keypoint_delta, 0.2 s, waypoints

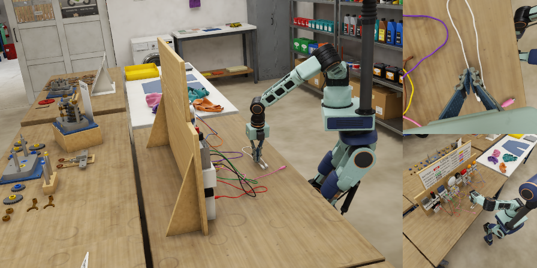R 185 827 1859, -5 98 20, 97 0 23, 2. Base. Camera 855, -3 34 94, 100 10 0

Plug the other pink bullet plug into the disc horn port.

R483497492504499502496499500
